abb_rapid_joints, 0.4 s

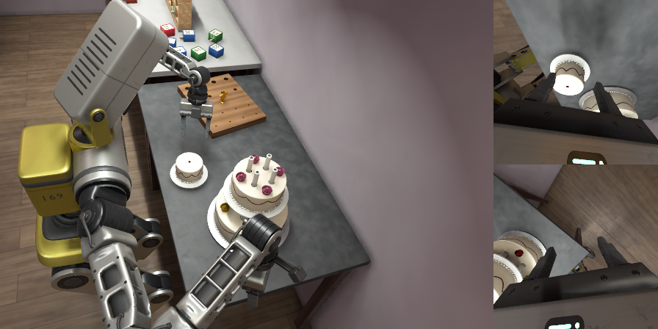R joints 132 84 -111 115 -84 104 -115, 357 -404 270, 12 -8 -99, -58 -82 -1, 80. L joints 106 69 -112 119 -72 72 -63, 352 230 141, -10 -31 -95, 95 -30 0, 72. Torso joints 342. Base. Camera 120 -686 1062, 30 60 -74, 94 -30 14
T_ROB_R: MoveAbsJ [132.3,83.9,-110.6,114.7,-84.3,104.2,-114.6], vmax, fine, tool0;
T_ROB_R: g_MoveTo 79.6;
T_ROB_L: MoveAbsJ [105.8,69.4,-111.7,119.1,-71.5,72.0,-62.9], vmax, fine, tool0;
T_ROB_L: g_MoveTo 72.2;
Set_torso [341.5];
Set_base [0.0,0.0,0.0];

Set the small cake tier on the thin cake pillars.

T_ROB_R: MoveAbsJ [132.4,84.1,-110.5,114.9,-84.3,104.3,-114.6], vmax, fine, tool0;
T_ROB_L: MoveAbsJ [105.8,69.6,-111.7,119.3,-71.6,71.9,-62.8], vmax, fine, tool0;
Set_base [-13.1,0.0,-0.6];
